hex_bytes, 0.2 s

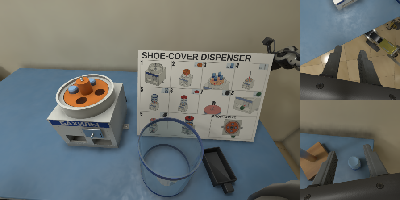R 434 361 597, -22 64 74, 96 0 28, 48. L -307 125 125, 12 98 13, 73 0 -68, 30. Base. Head -20 44. Camera 457, 0 70 72, 100 0 0

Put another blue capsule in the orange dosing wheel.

7BD7FA83B8008008008FF800800800800800800B9B800800800800800
